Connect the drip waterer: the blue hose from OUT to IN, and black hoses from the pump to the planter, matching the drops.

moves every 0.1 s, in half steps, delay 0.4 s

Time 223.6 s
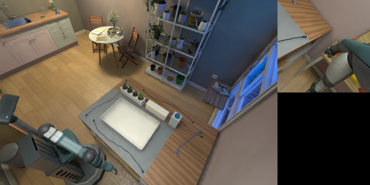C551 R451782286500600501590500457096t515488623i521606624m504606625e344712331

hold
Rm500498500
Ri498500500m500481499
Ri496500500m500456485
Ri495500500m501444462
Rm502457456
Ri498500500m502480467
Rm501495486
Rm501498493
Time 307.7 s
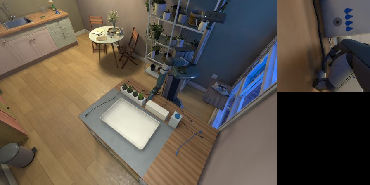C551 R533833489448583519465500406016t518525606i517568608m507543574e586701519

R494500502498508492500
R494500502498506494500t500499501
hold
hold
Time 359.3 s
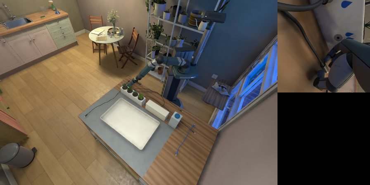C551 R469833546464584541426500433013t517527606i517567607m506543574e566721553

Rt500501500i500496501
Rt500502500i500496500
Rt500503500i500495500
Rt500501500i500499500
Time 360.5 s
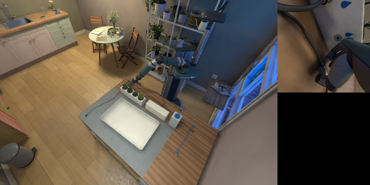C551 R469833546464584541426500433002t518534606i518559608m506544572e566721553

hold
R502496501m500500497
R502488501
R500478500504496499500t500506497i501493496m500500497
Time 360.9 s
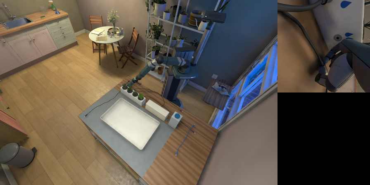C551 R468832546464584541426500433002t518534606i519559608m506544568e566721553

R499472498508492500500t500503498i500495497m500501498
R501478498515486500500t500502499i500496498
R501486498518482499500
R501490496522478497500
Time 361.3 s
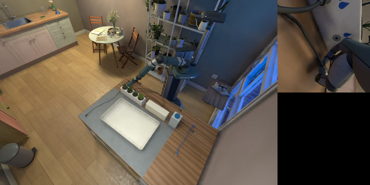C551 R469831546464584541426501433001t518534606i519558608m506544565e566720553

R503492495524474497500
R505494496527472498500
R505494496527472498500
R503494497524474497500
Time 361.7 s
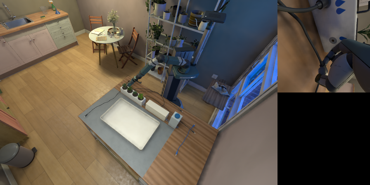C551 R469827546460579546434509426002t518534606i518558608m506545563e567717552

R503492497524474497500
R503492497524472497500
R503494497525472499500
R504496499525472499500
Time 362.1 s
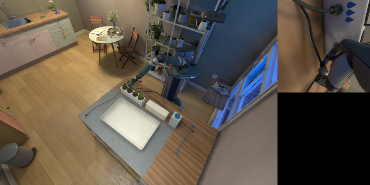C551 R469825545451570551450526417002t518534606i518558608m506545563e568715551

R504494499524472497500
R505494496524472497500
R505496496522472497500
R505500496522472497500
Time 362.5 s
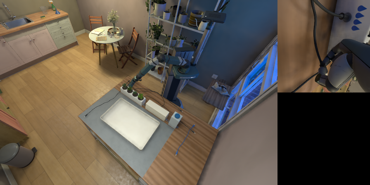C551 R470823545441561552468542415002t518534606i518558608m506545563e568714550

R505500496523472499500
R507500494523470499500
R507500494522470497500
R507500496522472497500
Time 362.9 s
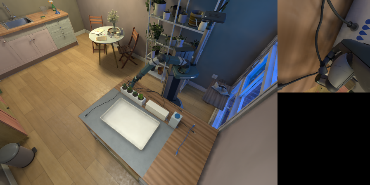C551 R470822544431553549486557419002t518534606i518558608m506545563e569713549

R505502496522470497500
R505502496522470497500
R507502496522470497500
R507500496520470498500
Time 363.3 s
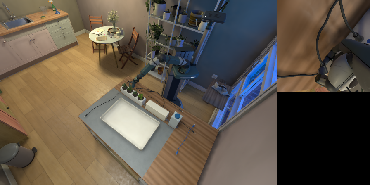C551 R471822542422547542504570429002t518534606i518558608m506545563e569712549

R505500496520470498500
R505500496520470498500
R505502496520470498500
R505502496520470498500
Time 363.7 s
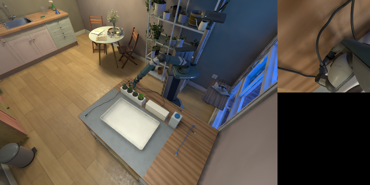C551 R472822541414542530519581444002t518534606i518558608m506545563e570712548

R505502496518472499500
R503500497514478498500
R501500498510484499500
R500500500506490500500
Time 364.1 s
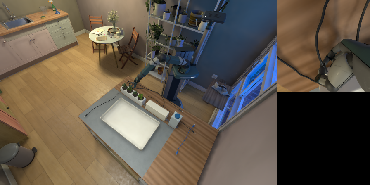C551 R473822539410539517531587463002t518534606i518558608m506545563e570711548

hold
hold
hold
R495504489
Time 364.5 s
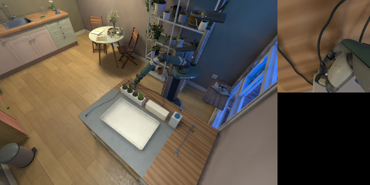C551 R473822538408539507536590477002t518534606i518558608m506545563e570711548

R487506479498498501500
R485506477
R486500481t499502499i501495497
R490498486
R493500490
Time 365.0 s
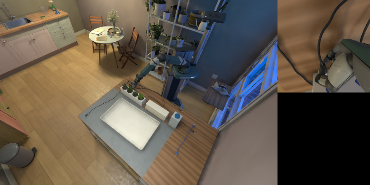C551 R473823538408539506537590477002t518534606i518558608m506545563e570711548

R493500492
R496500493499500498500
hold
hold
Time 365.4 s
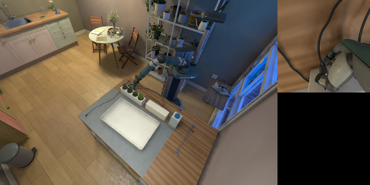C551 R470823534408539505537590477002t518534606i518558608m506545563e569714546

Rt499503499
Rt499504499i501495497
Rt499506498i501493496
Rt500510496i502490494
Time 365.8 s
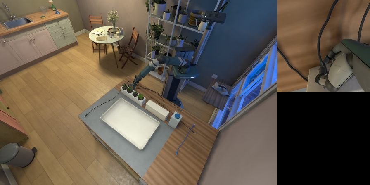C551 R469824532408539505537590477003t518534606i518558608m506545563e569715545

Rt500509496i502491495
Rt500510495i502489494
Rt500507497i502492496m500501499
Rt500508496i502492495
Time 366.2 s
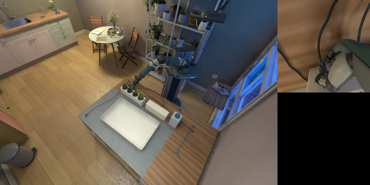C551 R469824532408539505537590477003t518534606i518558607m506545563e569715545

hold
Rt500507497i501493496
hold
R494500495
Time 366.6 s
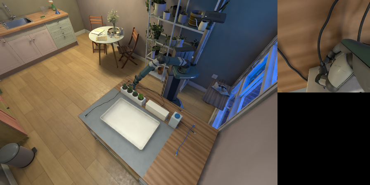C551 R469824532408539505537590477003t518534606i518558608m506545563e569715545

R491500492
R491498490499500498500t499508496i501492495
R493498490501498498500
R492496488501498496500t499510495i501490494
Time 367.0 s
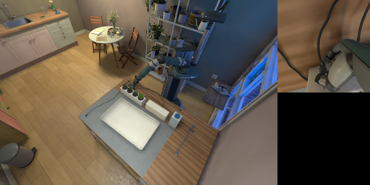C551 R469823532408539505537590477003t518534606i519558608m506546562e569715545

R490496488501498496500t500512494i502489493
R491498490501498496500t501513493i503487493
R494500493t501515492i503486491
R494500495t501517491i503485491
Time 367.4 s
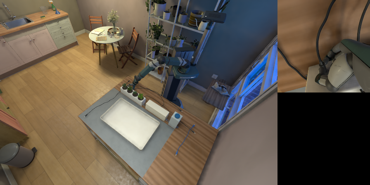C551 R468823531409540504539589477003t518534606i519558607m506546562e569717545

hold
hold
R491502492
R488502489
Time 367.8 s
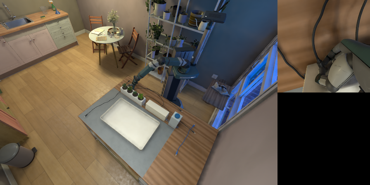C551 R467823529410543504541588478003t518534606i518558607m506546562e568718544

R488504489
R489506493
R490506495
R488506495
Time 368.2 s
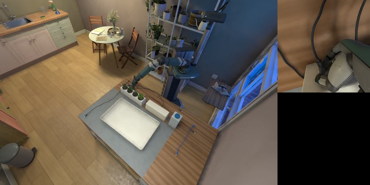C551 R467823528410543504541588478003t518534607i519557607m506546562e568719544

R488506495501500498500t501517490i503486492
hold
R488506495
R488506495500500500500
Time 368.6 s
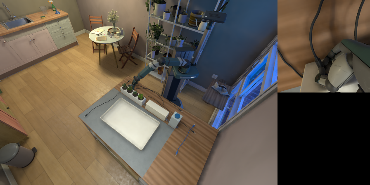C551 R467823528410543504541588478002t519534607i519557606m506545562e568719543

hold
hold
R489504499t500513493i502490494
R490502503t500505498i501496498
R492502507t500499500i500501500
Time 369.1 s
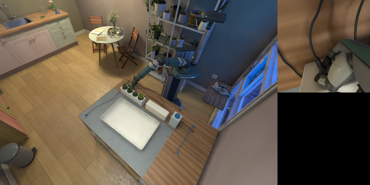C551 R467823527410543503542588478002t520533607i519557607m506545562e568720543

R495502510500502500500t500496501i500503500
R498502515499504504500t500494501i499505500
R506504521498504507500t498492499i499510501m500499505
R512502526498504509500t498494499i499509501m500499506
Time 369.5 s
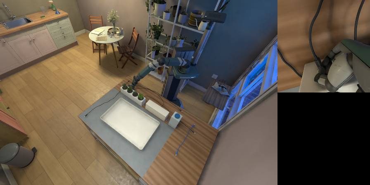C551 R467823527410543503542588478002t520533607i519557607m506545562e568719543

R513502523498504507500t498497499i499507501m500498508
R511504516497504505500i499505500m500499507
Rt499501500i499505500m500500505
Rm500500504
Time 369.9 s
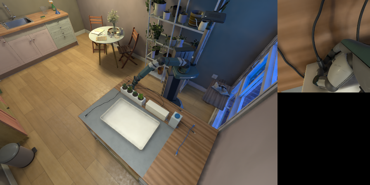C551 R467824529409541504539589477010t520528607i518561607m506545563e568718544

R503508503i499505501
Rt500505500i500498501
R501512502501498504500i500496501
R501514504500498508500i500495500
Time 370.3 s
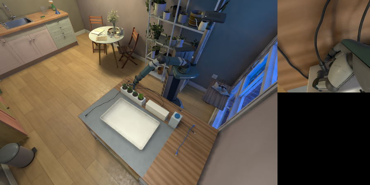C551 R468823532407537506535590475014t518525606i517566607m506543572e569715545

R497514505t500503500i501495500
Ri501495500
Rt500502500i500495500
Rt500502500i500495500
